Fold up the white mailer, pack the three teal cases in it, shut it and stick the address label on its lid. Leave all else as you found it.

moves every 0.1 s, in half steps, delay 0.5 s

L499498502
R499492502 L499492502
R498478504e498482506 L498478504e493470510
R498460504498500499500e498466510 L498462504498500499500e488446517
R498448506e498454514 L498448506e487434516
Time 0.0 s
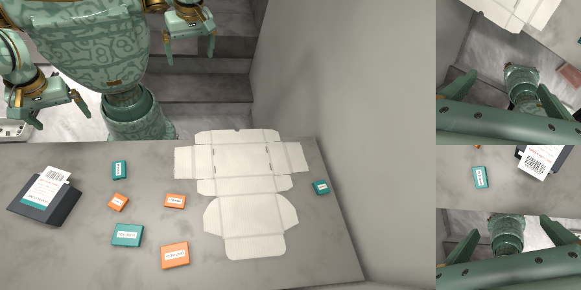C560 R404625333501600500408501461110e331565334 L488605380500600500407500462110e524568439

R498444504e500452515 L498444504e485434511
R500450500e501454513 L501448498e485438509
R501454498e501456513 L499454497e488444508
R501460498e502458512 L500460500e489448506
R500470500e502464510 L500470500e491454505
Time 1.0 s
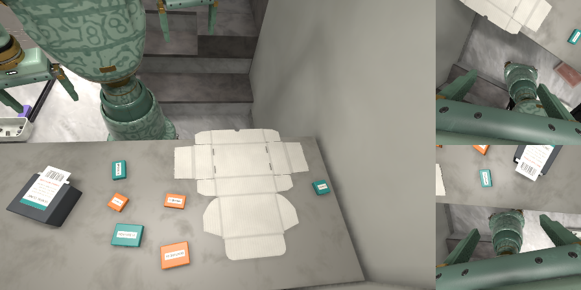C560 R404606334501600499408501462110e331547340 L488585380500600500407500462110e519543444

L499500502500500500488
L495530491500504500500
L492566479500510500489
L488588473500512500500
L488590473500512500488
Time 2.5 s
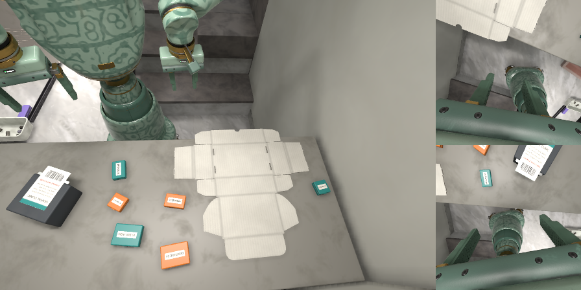C560 R404606333501600500408501462110e332547340 L483627367500600501402501481051e520563428

hold
hold
hold
hold
hold
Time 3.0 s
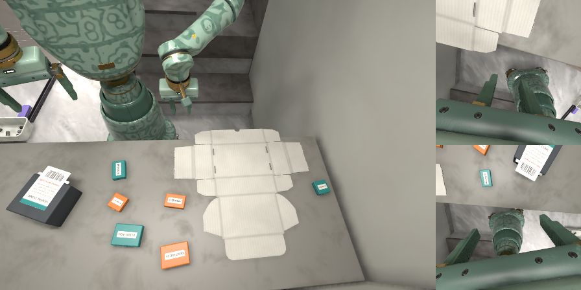C560 R405606333501600500408501461110e332547340 L480645362500600501401500489039e518573421

B502502500
B505505500
B508507499
B510509499
B512512499
B515515500
B517517499
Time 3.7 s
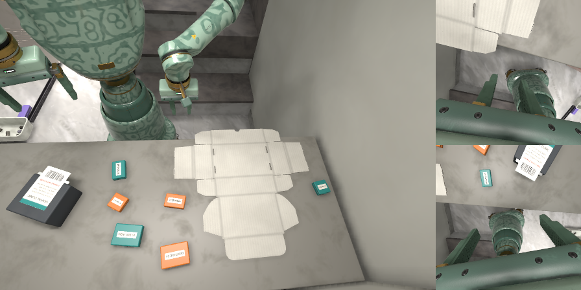C560 R405606333501600500408501462110e333547339 L481645362500600500401500489039e519573420

B519518499
B521520499
R497498501 B523521499
B524522498
B525524499
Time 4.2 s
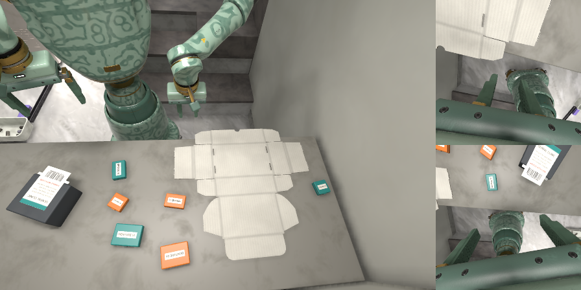C560 R413606330501600500408501462110e342547336 L489645358500600500401500489039e528573416

B525525499
B525524499
B525524498
B525524498
B525524498
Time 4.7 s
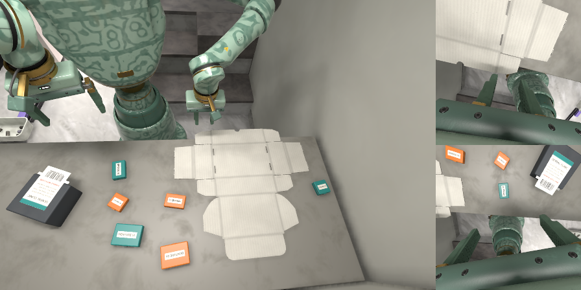C560 R427606323501600500407501462110e356547329 L503645350500600500401500490039e544573408

B524523499
B523522499
B521520499
B519518499
B517516499
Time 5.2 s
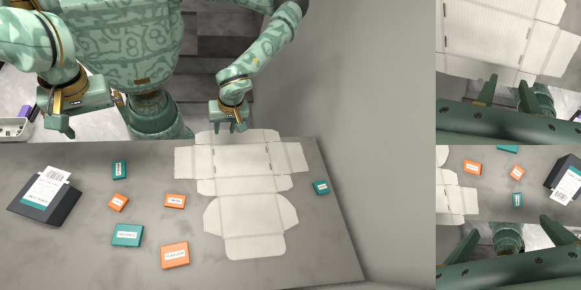C560 R444606315501600500407501463110e373547321 L520645342500600500400500490039e561573400

B516515499
B513513499
B511510500
B508507500
B505505500
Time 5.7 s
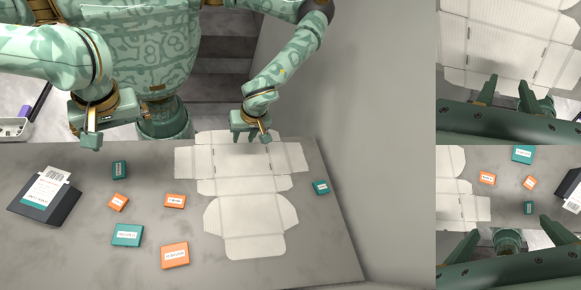C560 R458606308500600500407501463110e386547315 L534645335500600500400500490039e574573393

hold
hold
hold
hold
hold
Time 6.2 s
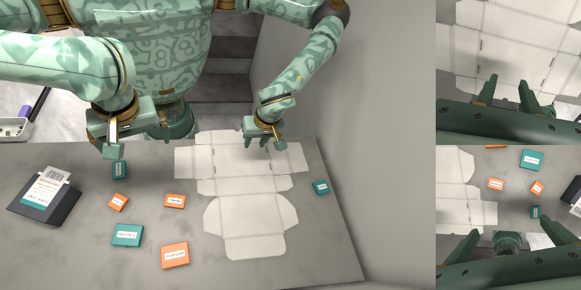C560 R465606304500600500407500463110e393547312 L541645331500600500400500491039e581573390

hold
hold
hold
hold
R503500503501504498500
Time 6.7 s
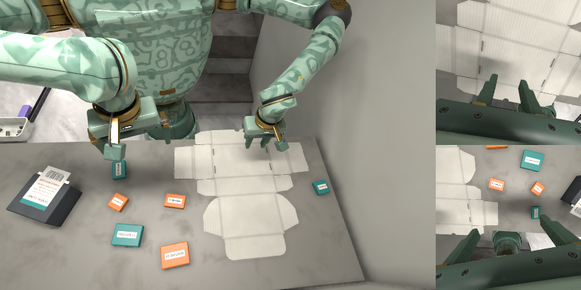C560 R465606304501600500407501463110e393547312 L542645331500600500400500491039e581573390

R508500507504508495500
R514502512506510491500e500500500
R519502516508514490500e499496502
R524502520511520489500e500500500
R527500524512526486500e496504499
R534498529516530483500e496504499
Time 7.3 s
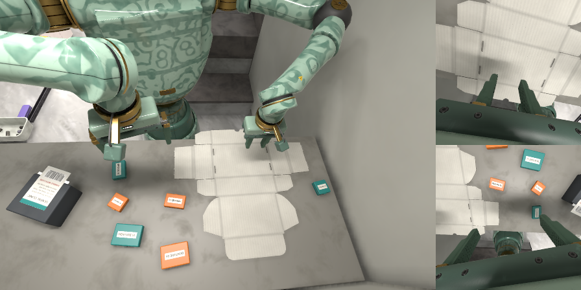C560 R466606305502600501406502466110e392547312 L542645331500600500400500491039e581573390

R539498533521534480500e498502499
R544494535527540481500e496506499
R548488537532546479500e494508498
R552484538537550478500e494508498
R555476540542554480500e492504499
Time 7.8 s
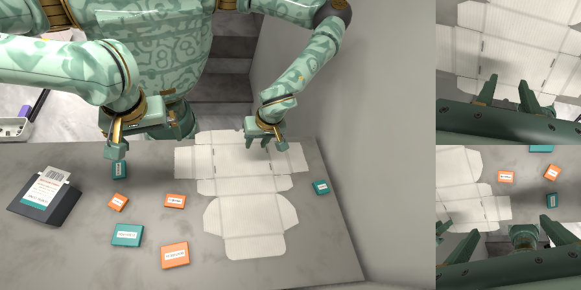C560 R473606311515598510402516487110e392547312 L542645331500600500400500491039e581573390

R558470538551560482500e494508498
R559462535557564482500e494508498
R560456528565566483500e493510497
R560448522572570486500e493510497
R559444513582572490500e493510497
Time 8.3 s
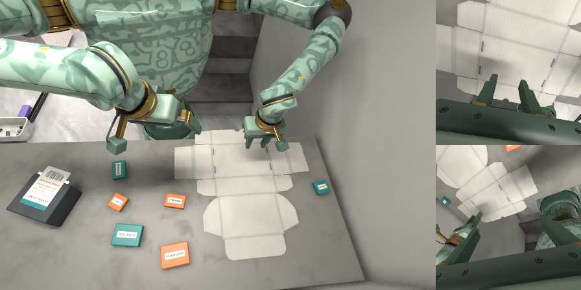C560 R486603320540587527412530536110e392549312 L542645331500600500400500491039e581573390

R558440502590572491500e494508498
R552440489597572494500
R546444477607572498500
R539452466617572500500
R534464453624572503500
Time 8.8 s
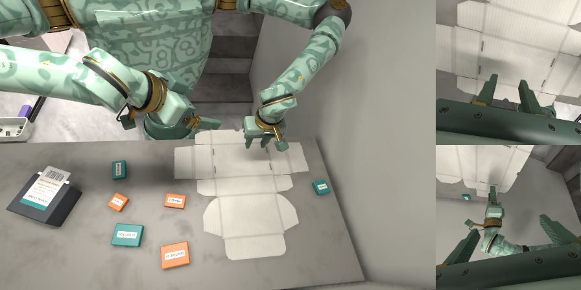C560 R502591327572559538456496590110e391550311 L542645331500600500400500491039e581573390

R526482441630570505500
R517502438631568507500
R508522437630566509500
R499540439626566510500
R490558444621566510500
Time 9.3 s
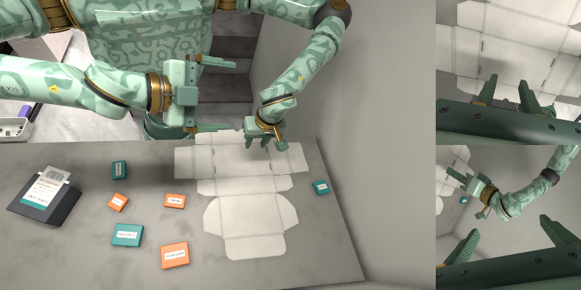C560 R514577320594525523510414551110e391553310 L542645331500600500400500491039e581573390

R480574453618566513500
R472584467611564514500
R465588479604564516500
R458590492598562518500
R453590505591562520500
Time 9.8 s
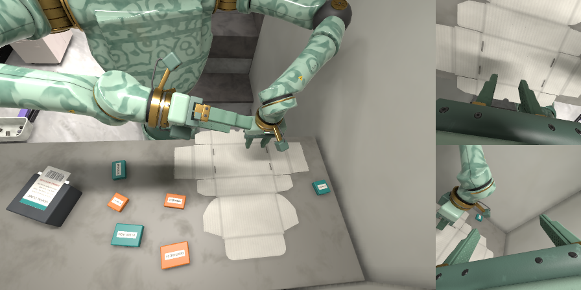C560 R516585303596525489511427432110e391557309 L542645331500600500400500491039e581573390

R450588517584560523500
R448580527575556524500
R448570533566552524500e501506498
R448562537559548524500e505514498
R450552538553544524500e501510498
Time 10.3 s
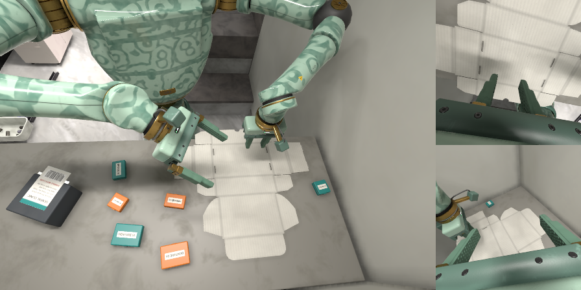C560 R506609298578558476463511408110e392562308 L542645331500600500400500491039e581573390

R454542540544538524500e503504499
R461534538539534522500e503504499
R466528536531528519500e503504499
R471520529526522517500e503506499
R475514524520516515500e503506499
